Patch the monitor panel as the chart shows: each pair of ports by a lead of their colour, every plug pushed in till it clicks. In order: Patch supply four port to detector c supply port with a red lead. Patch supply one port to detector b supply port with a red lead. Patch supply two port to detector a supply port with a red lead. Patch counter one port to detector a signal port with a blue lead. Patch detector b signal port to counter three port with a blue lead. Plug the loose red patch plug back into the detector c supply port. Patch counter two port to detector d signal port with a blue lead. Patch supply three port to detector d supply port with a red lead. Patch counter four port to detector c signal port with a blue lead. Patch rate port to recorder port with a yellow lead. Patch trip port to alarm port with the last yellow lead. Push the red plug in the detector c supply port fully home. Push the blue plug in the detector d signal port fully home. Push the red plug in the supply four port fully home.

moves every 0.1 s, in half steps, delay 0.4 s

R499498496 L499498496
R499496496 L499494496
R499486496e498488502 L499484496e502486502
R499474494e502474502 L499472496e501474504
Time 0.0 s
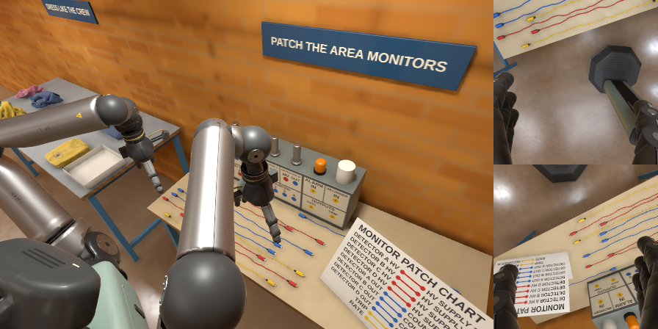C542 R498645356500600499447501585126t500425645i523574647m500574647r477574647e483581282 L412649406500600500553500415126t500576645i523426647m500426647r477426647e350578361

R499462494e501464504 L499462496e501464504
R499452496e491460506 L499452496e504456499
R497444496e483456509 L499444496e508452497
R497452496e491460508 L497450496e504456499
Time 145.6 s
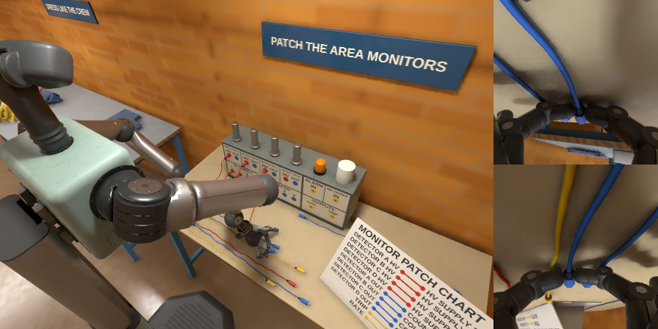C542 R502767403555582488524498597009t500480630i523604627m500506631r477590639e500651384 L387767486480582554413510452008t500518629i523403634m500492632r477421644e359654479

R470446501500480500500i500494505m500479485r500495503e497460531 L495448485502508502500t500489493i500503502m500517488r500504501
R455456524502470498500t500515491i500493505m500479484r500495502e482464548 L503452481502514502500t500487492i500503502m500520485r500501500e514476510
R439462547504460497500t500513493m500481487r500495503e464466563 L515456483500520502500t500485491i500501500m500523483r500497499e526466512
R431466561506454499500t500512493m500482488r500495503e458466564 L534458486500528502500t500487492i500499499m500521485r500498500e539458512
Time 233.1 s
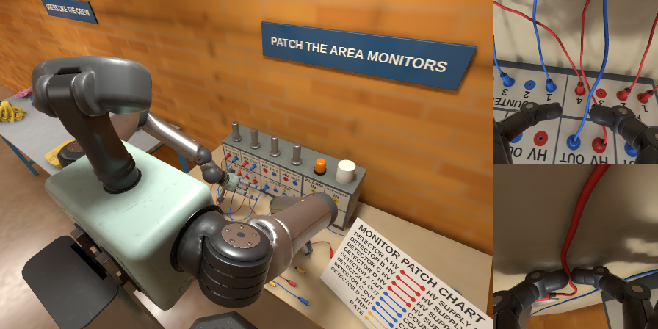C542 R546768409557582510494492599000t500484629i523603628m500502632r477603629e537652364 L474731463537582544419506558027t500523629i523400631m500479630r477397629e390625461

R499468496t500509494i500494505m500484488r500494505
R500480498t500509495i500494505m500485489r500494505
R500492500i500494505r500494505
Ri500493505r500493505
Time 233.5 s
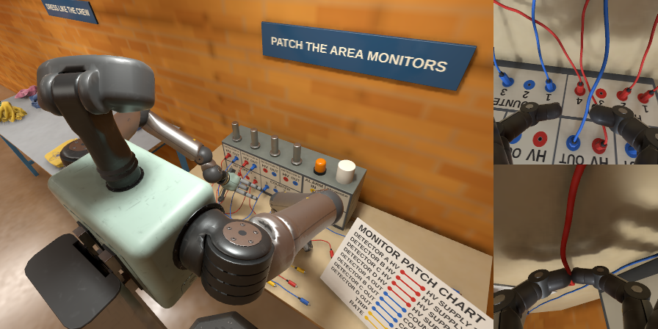C542 R546763410557582511494491599000t500487629i523601631m500502631r477600631e540649363 L474731463537582544419506558027t500523629i523400631m500479630r477397629e390625461

Ri500493504r500493504
Ri500493504r500494504
Ri500493504r500493504
R499498496i500493504r500493504
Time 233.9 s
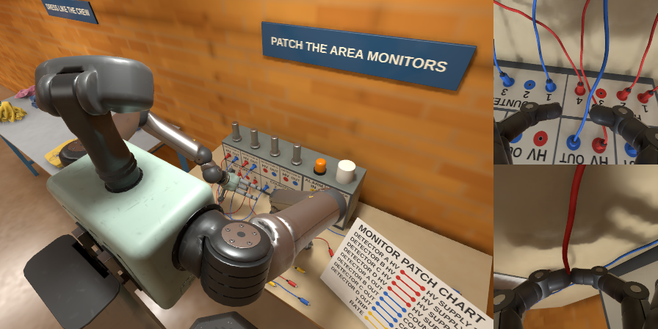C542 R546759409557581511494491599000t500487629i523594636m500501631r477594637e542647363 L474731463537582544419506558027t500523629i523400631m500479630r477397629e390625461

R501500496i500493504r500495502
R501500496r500496502
Ri500496502r500497501
Rr500496502
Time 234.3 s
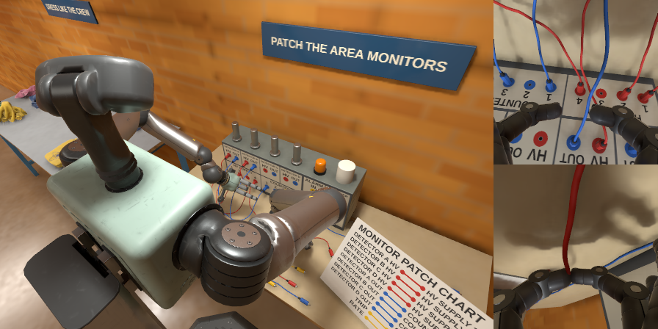C542 R546759409557581511494491599000t500487629i523586641m500501631r477585642e542647363 L474731463537582544419506558027t500523629i523400631m500479630r477397629e390625461

hold
R495500497500502500500
R484502499500504500500i500499500
R469504499502508500500
R461506499502510500500
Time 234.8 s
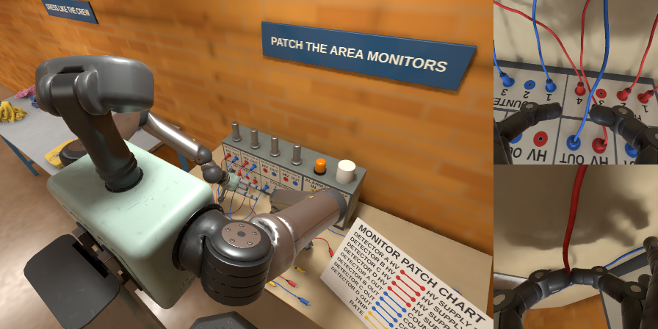C542 R546759409557581511494491599000t500487629i523579645m500501631r477579645e542647363 L474731463537582544419506558027t500523629i523400631m500479630r477397629e390625461

R459508499502510500500
R460506501500510500500e461516519
R462508501500510500500e459516519
R462508503502510500500e458516517
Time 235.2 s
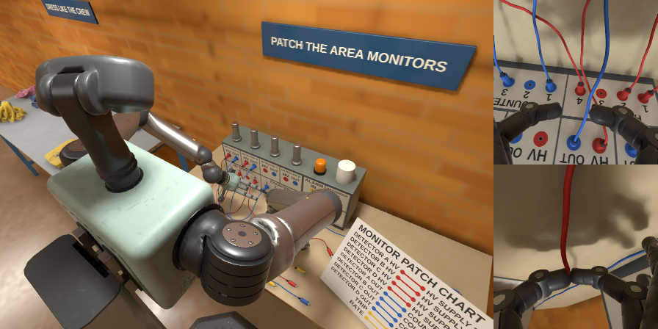C542 R542760409557581509498490600000t500487629i523578645m500501631r477578645e539649364 L474731463537582544419505558027t500523629i523400631m500479630r477397629e390625461

R460508503500512500500
R463506507500512500500
R463508507500510500500
R463510507500510500500
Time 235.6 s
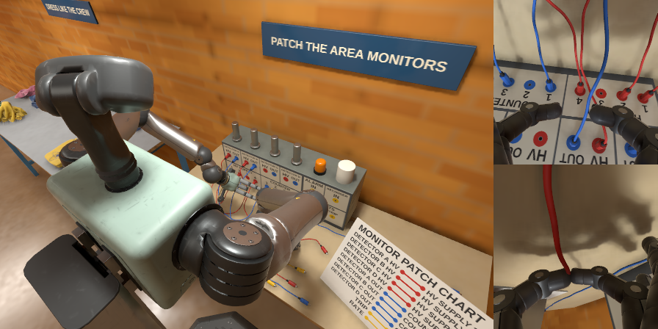C542 R533762410558581505506490599000t500487629i523578645m500501631r477577645e532653367 L474731463537582544419506558027t500523629i523400631m500479630r477397629e390625461

R465508508500510500500
R469506507500508500500t500510494m500484488
R474506502500506500500t500512493m500482486
R486506498t500514491m500479483
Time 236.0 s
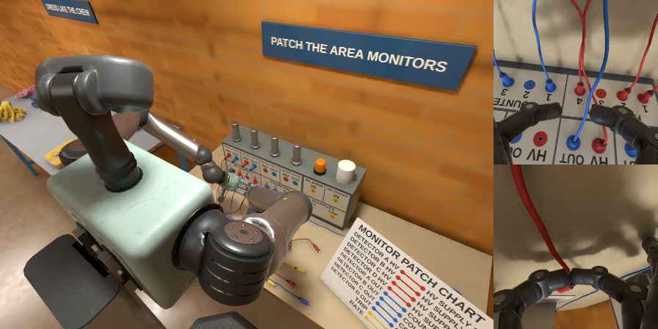C542 R525764412558581500514490599000t500487629i523578645m500501631r477577645e522657370 L474731463537582544419506558027t500523629i523400631m500479630r477397629e390625461

Rt500515490m500477480
Rt500517488m500475477
Rt500518487m500473475
Rt500517488i500498501m500475476r500501499
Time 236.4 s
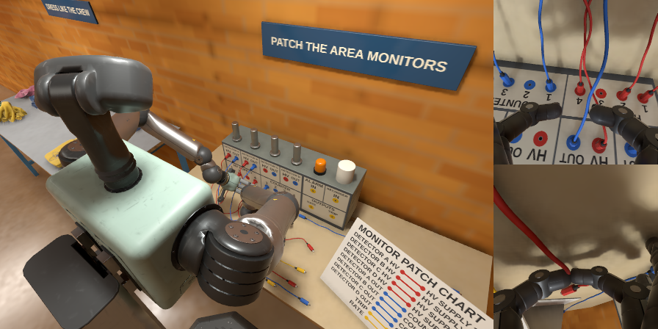C542 R519765413559581497520488597000t500487629i523581643m500501631r477577645e513659372 L474731463537582544419506558027t500523629i523400631m500479630r477397629e390625461

Rt500509493i500504498m500487487r500509495
Rt500496499i500514492m500509497r500514492
Rt500488501i500519488m500522500r500519489
Rt500486502i500516489m500523501r500516489
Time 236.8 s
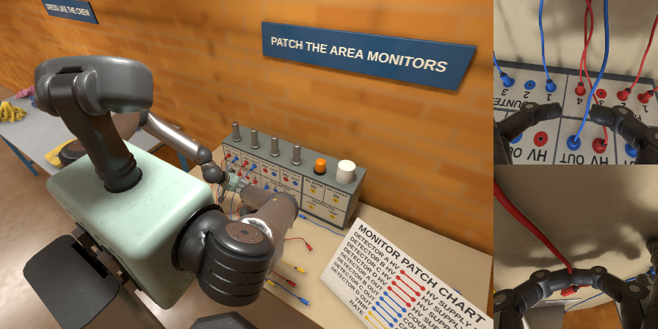C542 R519765414559581498520488597000t500488629i523581643m500500631r477577645e513659372 L474731463537582544419506558027t500523629i523400631m500479630r477397629e390625461

Ri500510492m500518501r500512491
Rt500495500m500507500
Rt500498500i500502498m500501500
hold
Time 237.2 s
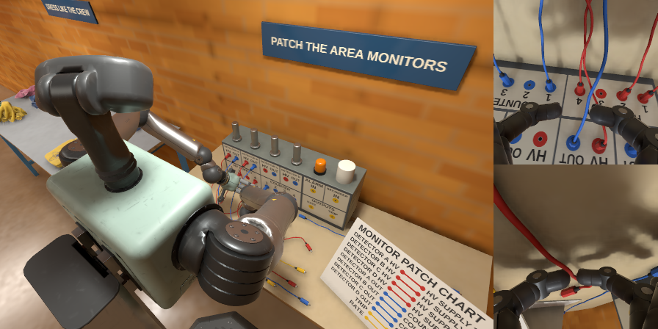C542 R519766414558581497520489597013t500483628i523596635m500513630r477594636e512659372 L474731463537582544419506558027t500523629i523400631m500479630r477397629e390625461

hold
Rm500499500
Rt500501500
hold
hold
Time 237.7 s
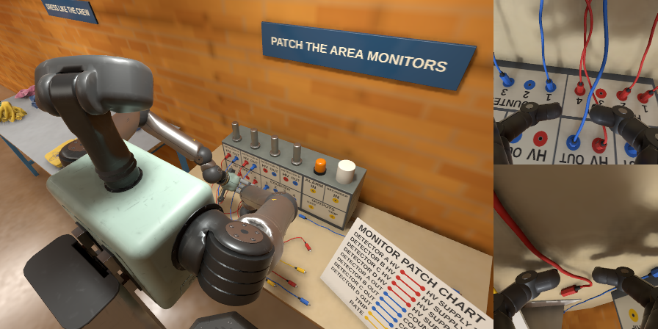C542 R519766413558581497520490597031t500475629i523602629m500524630r477602630e512659372 L474731463537582544419506558027t500523629i523400631m500479630r477397629e390625461

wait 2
R502492498
R502476498
R500464498
R500460498
R499464496e510478512
R501478496
hold
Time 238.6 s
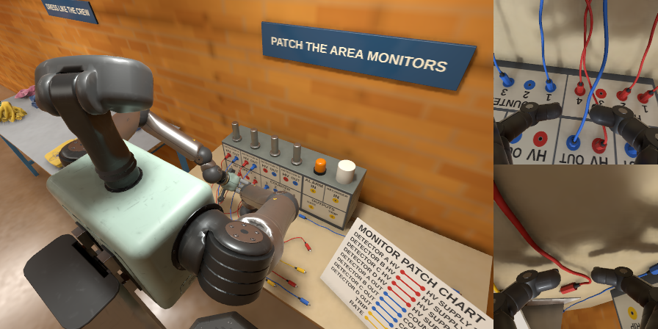C542 R519764414558581497520490597030t500476629i523603629m500523630r477602630e514658373 L474731463537582544419506558027t500523629i523400631m500479630r477397629e390625461

hold
R500498498
R502494498500498500500t500501500m500498500 L499496496
R507480493500490500500t500502499i500499501m500496499e522474508 L497492492500498500500
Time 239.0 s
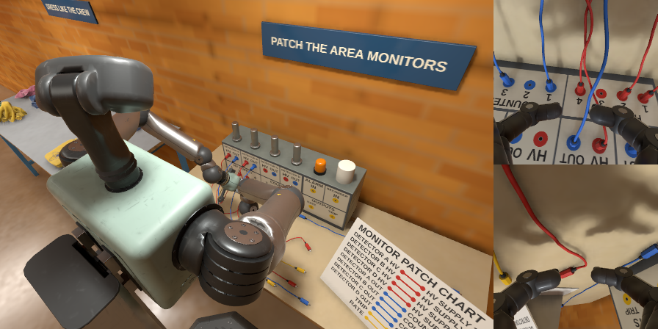C542 R519757414558581497520489597030t500476629i523603629m500523630r477602629e517655374 L474731463537582544419506558027t500523629i523400631m500479630r477397629e390625461

R514462485502478500500t500499500i500499500m500500501e546452510 L492484489
R527440471502466500500t500502499m500497499e575432501 L485478486500496500500
R539428459500462500500t500501500i500501499m500501500e586412495 L481472485500494500500
R554422446500466500500e582390496 L476464480500492500500
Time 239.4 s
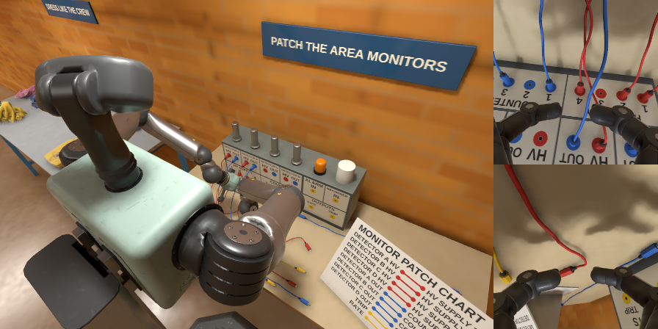C542 R519756413558581498518490598029t500476629i523603629m500522630r477602629e517654374 L474730463537582544419506558027t500523629i523400631m500479630r477397629e390625461

R562426436500476500500i500501500e580398482 L472458477502490502500
R571432429498486500500e586422457 L467452473502488502500
R574440426e585438441 L467450473500488500500
R576446426500498500500e579442431 L469456475500490500500
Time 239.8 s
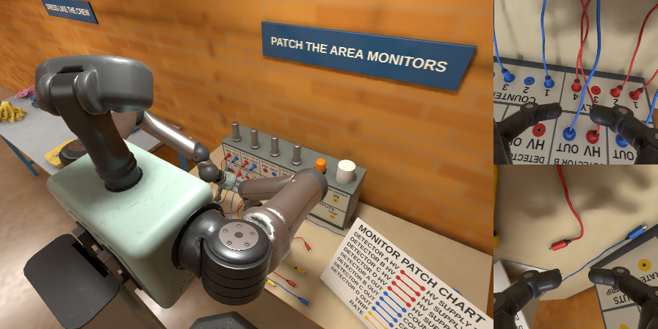C542 R526743407557581513493488599026t500477629i523602629m500520630r477602629e532640375 L470726460536582545417506555027t500523629i523400631m500479630r477397629e387623461

R576446426e576442422 L472460477500492502500
R568450433e565446422 L478466481500492502500
R559456443e557460417 L483472485500492500500
R545468456e543480423 L486482488
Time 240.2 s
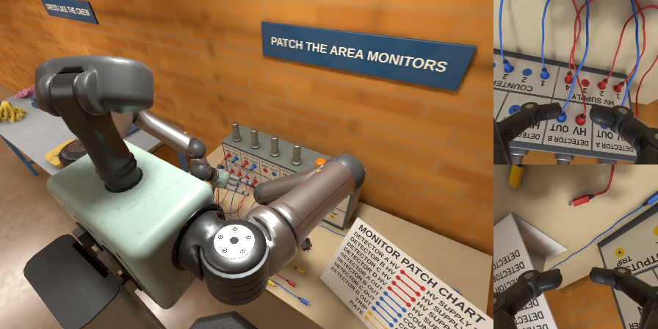C542 R541729392555581518484489598027t500477629i523603629m500521630r477602629e549622367 L463716455532582548413506548027t500523629i523400631m500479630r477397629e384621461

R528480473502500500500e527488445 L491488493502498502500
R510488488e510492476 L495494497502498502500
L498498498
hold
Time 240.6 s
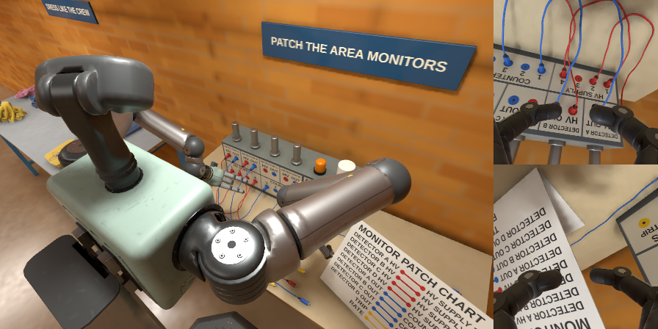C542 R555719379555581519484488598027t500477629i523603629m500521630r477602629e564610349 L459709451530582549410506544027t500523629i523400631m500478630r477397629e385618462

hold
hold
hold
B500505500
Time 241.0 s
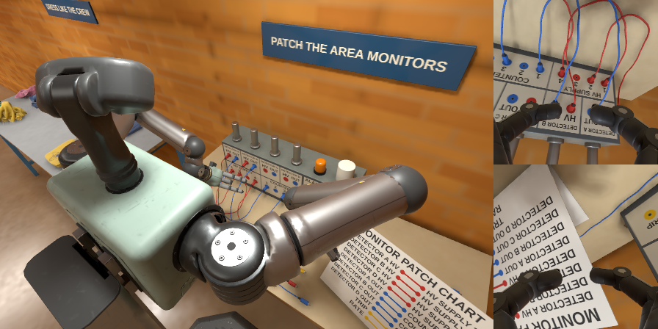C542 R558717377555581519484488598027t500477629i523603629m500521630r477602629e568609342 L458708451529582550410505543027t500523629i523400631m500478630r477397629e388618462

R500500498 B499518500
B499534500
B499545499
B499550500
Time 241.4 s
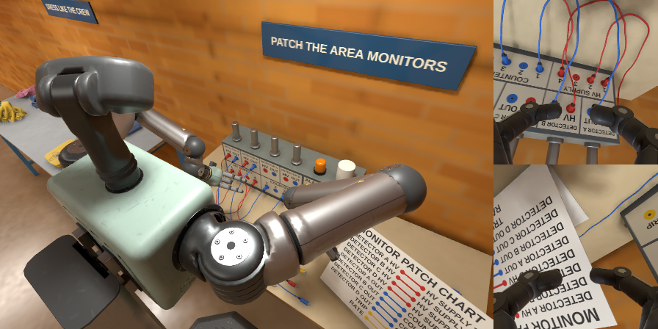C542 R558717377555581519484488598027t500477629i523603629m500521630r477602629e568609342 L458708451529582550410505543027t500523629i523400631m500478630r477397629e388618462

B498549500
B499541500
B499527500
B500511500
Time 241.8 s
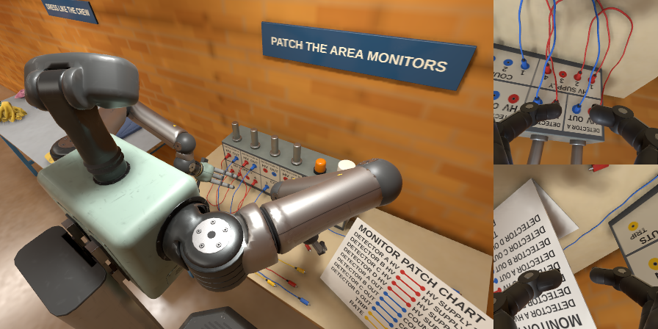C542 R546718385555581519484488598027t500477629i523603629m500521630r477602629e557609349 L446708459529582550410505543027t500523629i523400631m500478630r477397629e377618469

hold
hold
hold
hold
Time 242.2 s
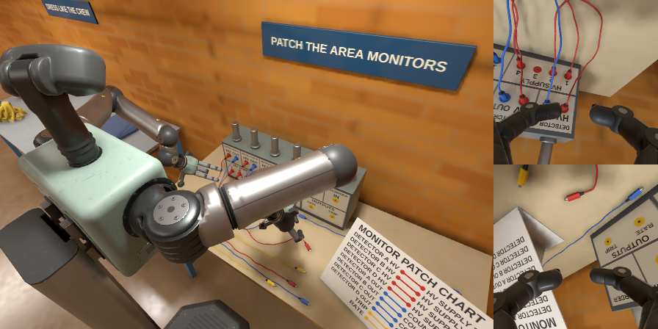C542 R531717395556581519484488598027t500477629i523603629m500521630r477602629e543609359 L431709470529582550410506543027t500523629i523400631m500479630r477397629e363618479

hold
hold
hold
hold
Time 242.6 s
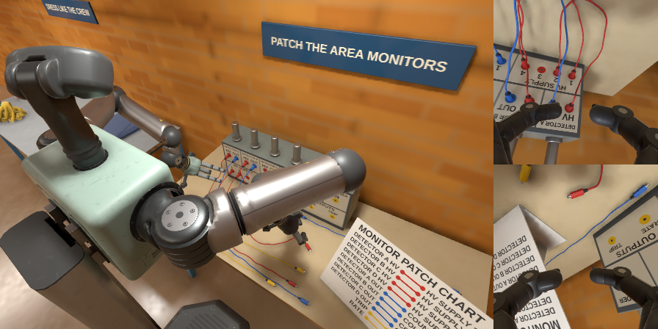C542 R534718393555581519484487598027t500477629i523603629m500521630r477602629e543609359 L434708468529582550410505543027t500523629i523400631m500478630r477397629e363618479

hold
R502508502500508500500 L502500498
R503516506500518500500 L500504502
R506528511500530500500 L501506504
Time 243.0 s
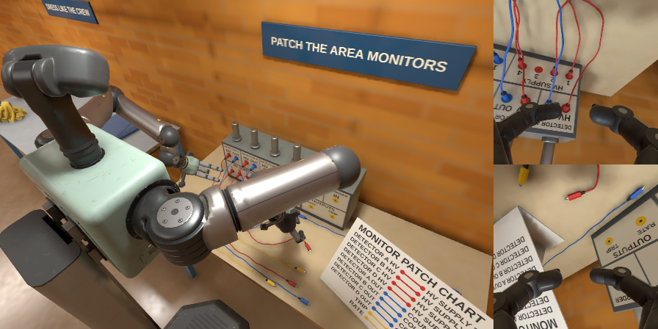C542 R532717394555581519484488598027t500477629i523603629m500521630r477602629e543609359 L432708469529582550410505543027t500523629i523400631m500478630r477397629e363618479

R511538516500540500500 L503508504
R513544518500546500500 L505510503
R515546516500548500500 L505512503
R513546516500546500500 L505514505
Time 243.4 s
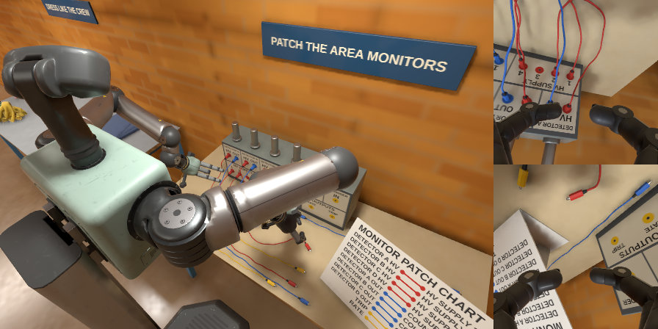C542 R534720395557581514493488599027t500477629i523603629m500521630r477602629e542611361 L433709469529582550410505543027t500523629i523400631m500478630r477397629e363618479

R513546516500548500500e468540536 L507514507
R515544516502546500500e467538532 L507514507
R515546518502546502500 L507514507
R515552516500548502500 L507514505
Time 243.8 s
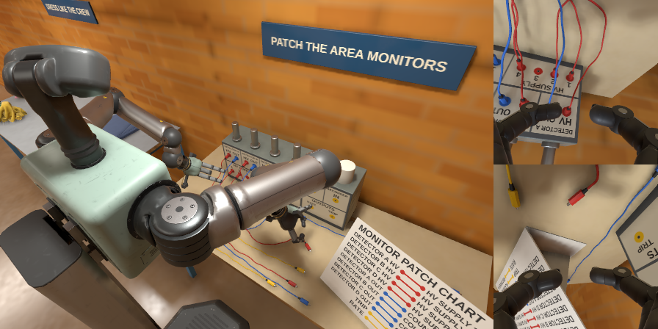C542 R537730398558581494527488595027t500477629i523603629m500522630r477602629e536619370 L434712470529582550410505543027t500523629i523400631m500478630r477397629e362620479

R515558516500546500500 L507512503
R515560516502540500500 L504508501
R513558514502532500500 L504506501
R510548510500522500500 L502504502
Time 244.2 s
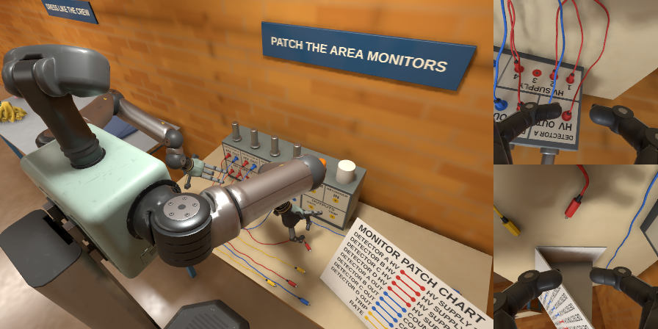C542 R540741402552581474559488580027t500477629i523603629m500522630r477602629e529629377 L436715473529582550410505543027t500523629i523400631m500478630r477397629e361621479

R507534505502514500500 L502502500
R504516501
R502504498502502500500
hold
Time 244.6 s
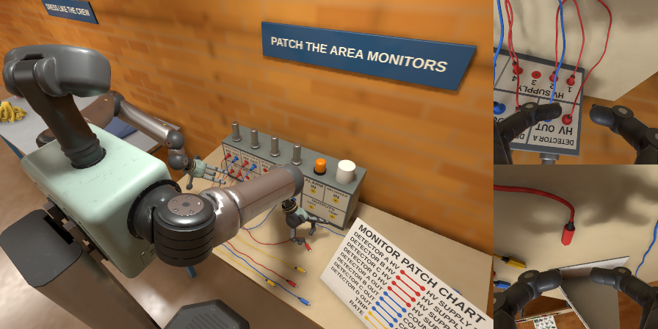C542 R543754406542581460579488560027t500477629i523603629m500522630r477602629e517642383 L437718474529582550410505543027t500523629i523400631m500478630r477397629e361622478

hold
R500496498
hold
R498504500500498500500
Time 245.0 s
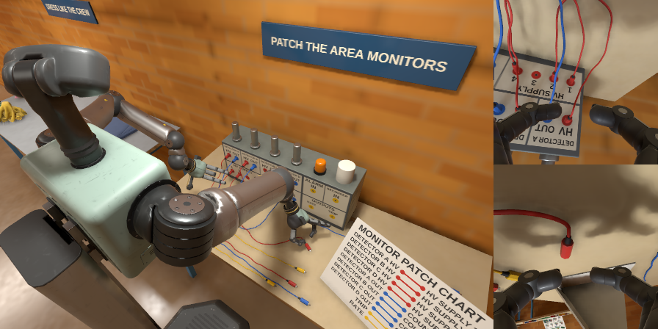C542 R544758406540582459582488556027t500477629i523603629m500522630r477602629e511647385 L437718474529582550410505543027t500523629i523400631m500478630r477397629e361623478

R496516503500496498500
R494524503500494498500
R496528501
R498528500500496500500
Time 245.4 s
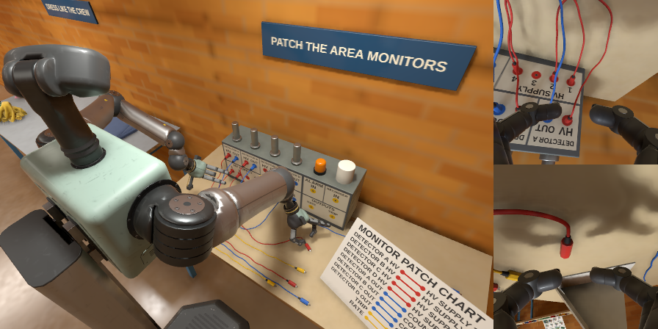C542 R544758407540582459582488556027t500477629i523603629m500522630r477602629e511647385 L437718474529582550410505543027t500523629i523400631m500478630r477397629e361623478

R498522498
R499518496
R499514496
R497508496
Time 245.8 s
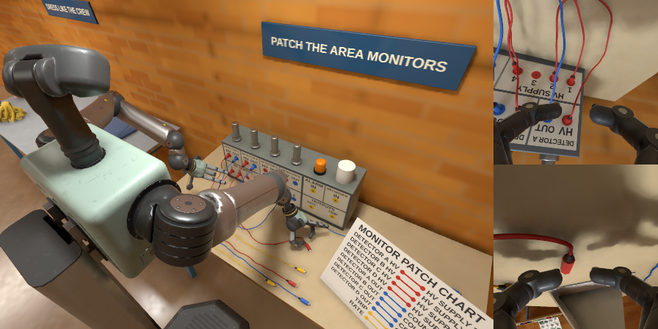C542 R543764408542581460580488559027t500477629i523603629m500522630r477602629e505652386 L437718474529582550410505543027t500523629i523400631m500478630r477397629e361623478

R497502496
L502500498
Rt500499501
Rt500499502
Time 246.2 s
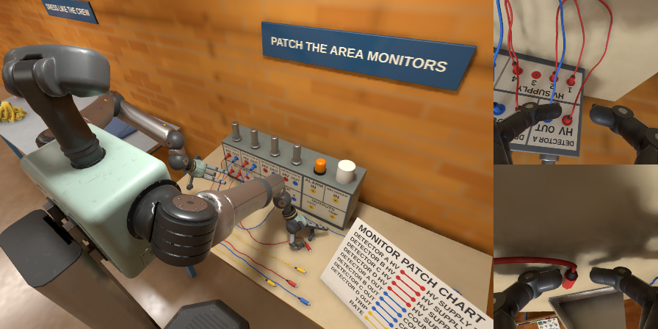C542 R543767408543581459580488559027t500477628i523603629m500522630r477602629e495658387 L437718474529582550410505543027t500523629i523400631m500478630r477397629e361623478

R499502496t500502501m500497500
R499506494t500504501m500496500e469518499
R499506496m500496500e469520497
Rm500496500
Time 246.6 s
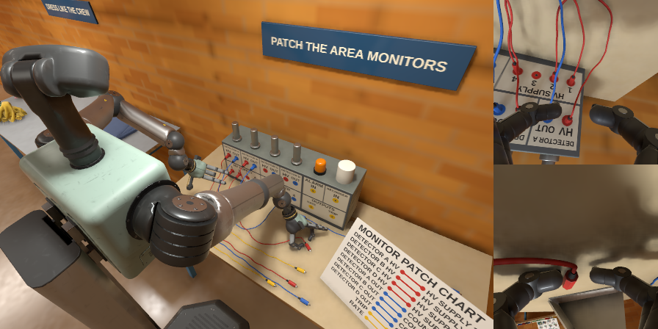C542 R543768408543581460579488560026t500478628i523603629m500522630r477602629e493659387 L437718474529582550410505543027t500523629i523400631m500478630r477397629e361623478

Rm500496501
Rt500502502m500496501
Rm500495500
Rt500503502m500495500
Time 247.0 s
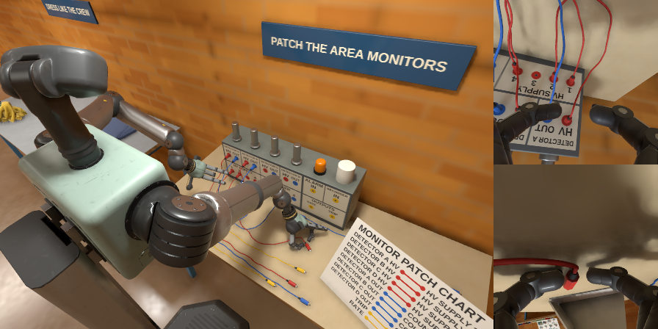C542 R543768408542581460579488560020t500480627i523603629m500518630r477602629e489661387 L437718474529582550410505543027t500523629i523400631m500478630r477397629e361623478

Rm500495500
Rt500504501m500495500
Rt500504501m500495500
Rt500504501m500495500
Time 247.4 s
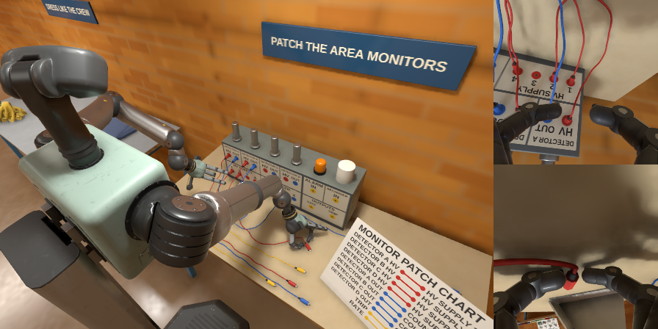C542 R543768408542581459579489560015t500481628i523603629m500513631r477602629e489662387 L437718474529582550410505543027t500523629i523400631m500478630r477397629e361623478

Rt500501500m500497498
Rt500503499i500498502m500495496r500498502
Rt500504498i500494505m500493494r500494505
Rt500505499i500492506m500493496r500492507
